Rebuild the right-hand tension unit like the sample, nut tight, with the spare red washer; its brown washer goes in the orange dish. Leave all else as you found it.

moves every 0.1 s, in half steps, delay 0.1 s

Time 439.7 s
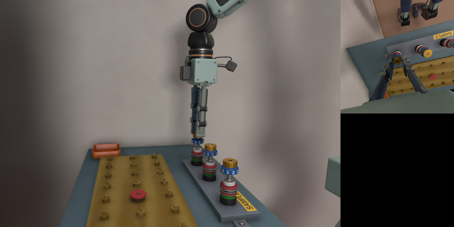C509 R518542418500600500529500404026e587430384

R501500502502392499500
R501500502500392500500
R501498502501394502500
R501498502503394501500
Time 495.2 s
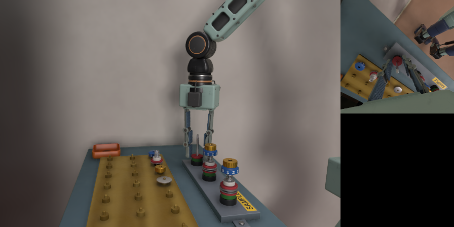C509 R519558419500600500591500459035e580434388

hold
hold
R500480500500498500503
R500456500500494500500
R500434500500490500500
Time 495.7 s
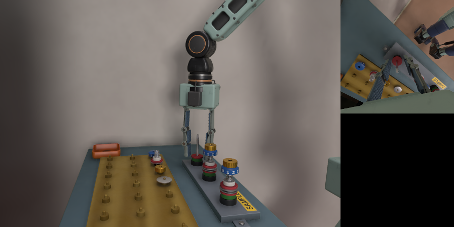C509 R518557419500600500592500460045e581433388

R500426500500488500500
R500436500500488500500
R495454494499488498500
R472474465499486498500
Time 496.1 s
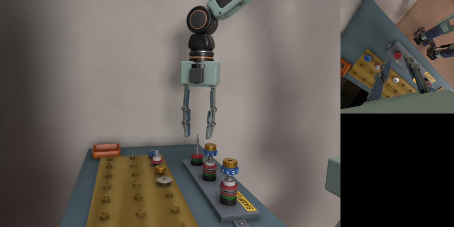C509 R519542419500600501595501468047e587430383

R448488434500486500500
R436502418500488500500
R432514415500488500500
R436534422500486500500
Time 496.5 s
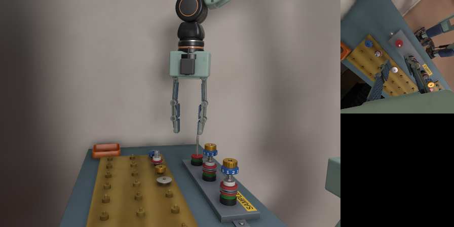C509 R509539407500600500597500477047e584431382

R446552433498486501500
R461570450498488501500
R476576469499488503500
R491562486499490503500e470518517
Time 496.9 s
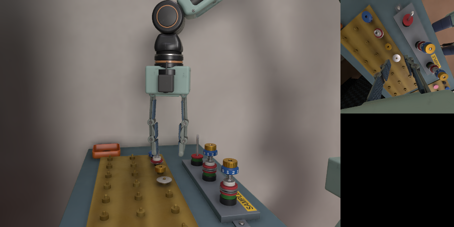C509 R497550392501600500599499487047e572436382

R499538498501492502500
R501518502
hold
hold
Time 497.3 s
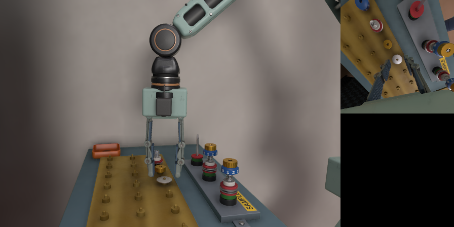C509 R496559390500600501600500493047e567439385

hold
hold
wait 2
R500510500
R500518500
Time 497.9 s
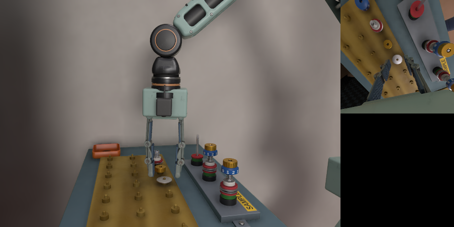C509 R496559390500600501600500493047e568438384

R500518500
R500514500
hold
hold
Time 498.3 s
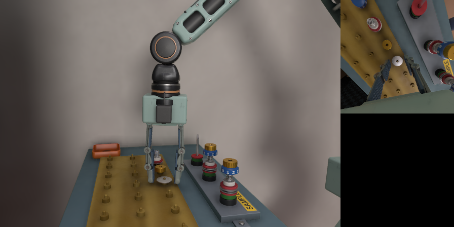C509 R496563390500600500600500493047e566440385

R500500500500500500460
R500500500500500500460
R500500500500500500460
R500500500500500500460
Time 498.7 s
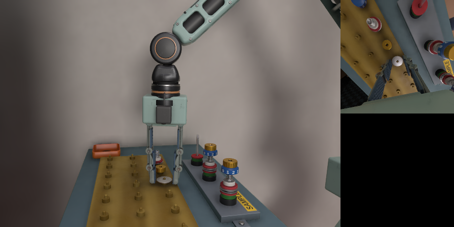C509 R496563390500600500600500493034e566440385

hold
hold
hold
hold
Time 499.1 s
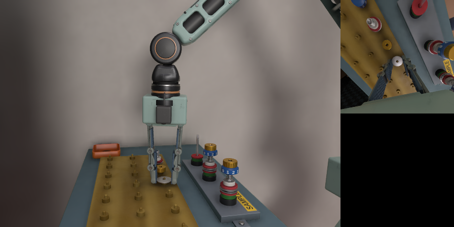C509 R496563390500600500600500493033e566440385

R500480500
R501454502
R509426509
R517412521
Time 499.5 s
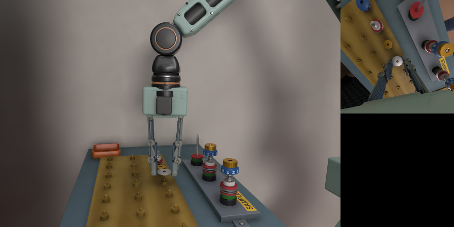C509 R496556391500600501600500493033e568438384

R532416543
R547432562
R561456575
R566476582499500498500
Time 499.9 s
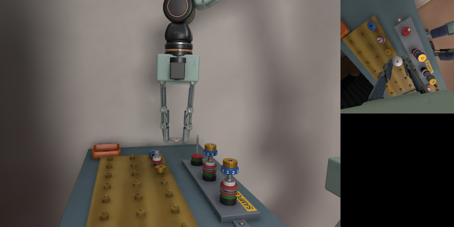C509 R504540401499600500600501493033e580432382

R565494584
R559506576
R539516548
R511520514
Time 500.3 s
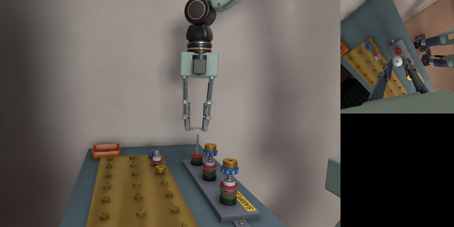C509 R517538417500600499600500493033e588430384

R500514500
R499506498
hold
hold
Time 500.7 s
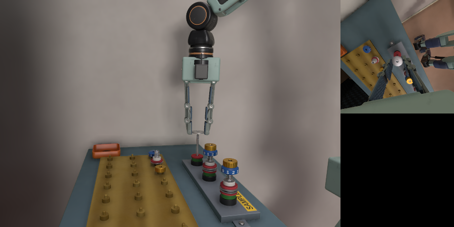C509 R518541419500600500600500493033e588430384

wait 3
R500502500
R500504500
R500504500
R500504500
R500504500
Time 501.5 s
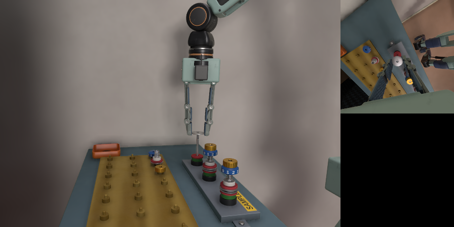C509 R518542419500600500600500493033e588430385

R500504500
hold
R500502500
R500504500
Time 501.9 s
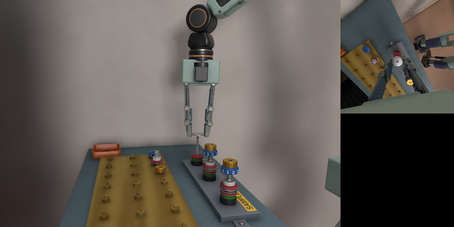C509 R518543419500600500600500493033e587430385

R500506500
hold
hold
hold
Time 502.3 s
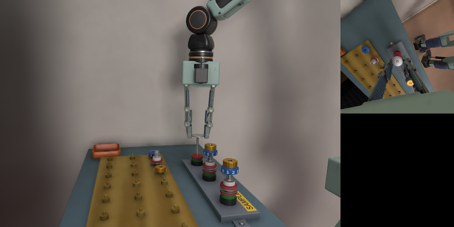C509 R518544419500600500600500493033e587430385

R500514500
R500526500
R500534500
R500538500
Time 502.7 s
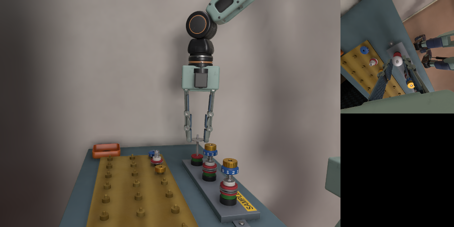C509 R518547419500600500600500493033e586431386

R500538500
R500536500
R500530500
R500520500
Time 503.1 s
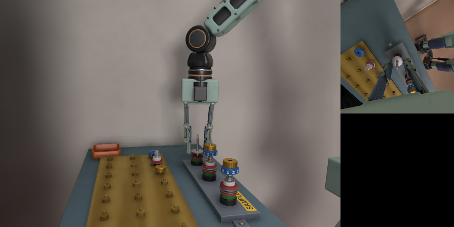C509 R518556419500600500600500493033e582433389

hold
R500502500
hold
hold
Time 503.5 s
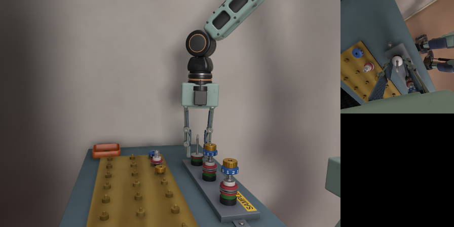C509 R518557419500600500600500493033e581433390

R500500500500500500513
hold
hold
hold
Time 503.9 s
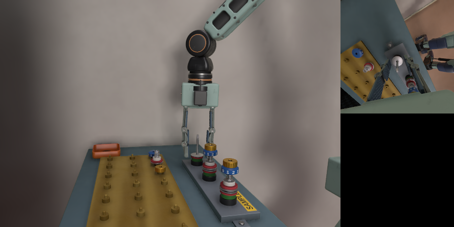C509 R518557419500600500600500493046e581433390

hold
hold
R500480500
R500456500
R500436500
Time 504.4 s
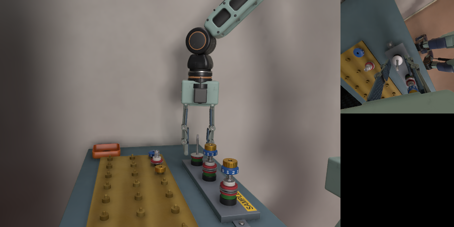C509 R518556419500600500600500493046e582433389

R500430500
R500440500
R493456499
R453476503
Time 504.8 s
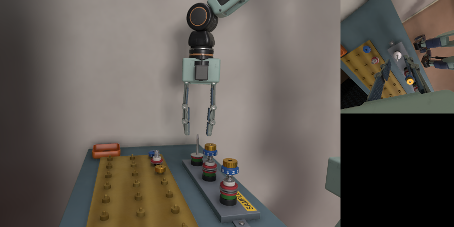C509 R518541419500600500600500493046e588430384

R411492505
R392510505
R400524504
R424544503
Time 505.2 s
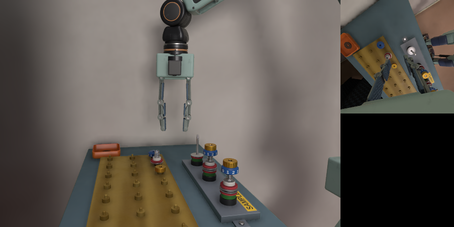C509 R502539420500600500600500493046e577435390

R453556503
R477552502
R492538502
R500518500
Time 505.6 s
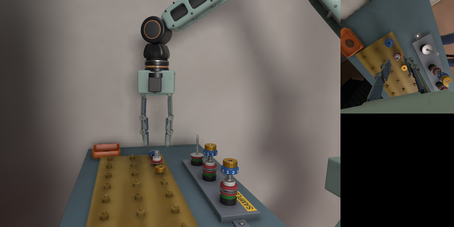C509 R490551420501600500600499493046e565443395

hold
hold
hold
hold
hold
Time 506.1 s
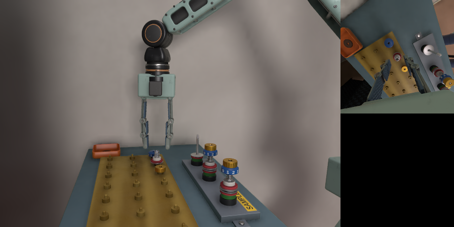C509 R490552420500600500600500493046e565443395

hold
R500514500
R500528500
R500538500
R500540500
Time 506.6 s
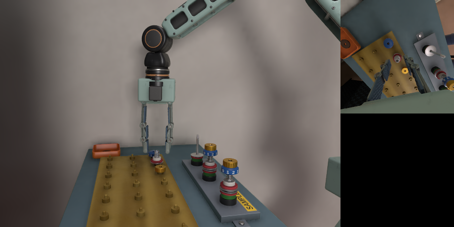C509 R490555420500600500600500493046e564444395

R500536500
R500524500
R500512500
hold
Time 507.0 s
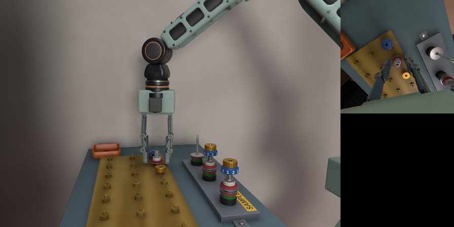C509 R490563420500600500600500493046e561446397

R500500500
R500498500500500500460
R500500500500500500460
R500500500500500500460
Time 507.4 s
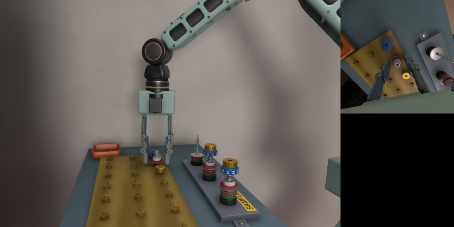C509 R490563420500600500600500493046e561447397

R500500500500500500463
hold
hold
hold
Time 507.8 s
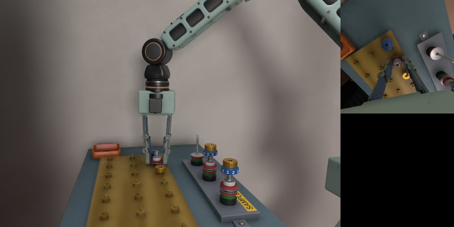C509 R490563420500600500600500493033e561447397

hold
R500484500
R500466500
R504450498
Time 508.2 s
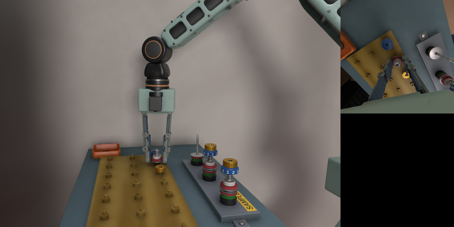C509 R490560420500600500600500493033e562446397

R508444498
R515444499
R522446500
R533452500
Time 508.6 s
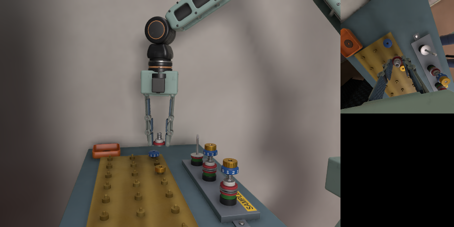C509 R493548420500600500600501493033e567442394

R541458498
R547466497
R555476498
R558486496
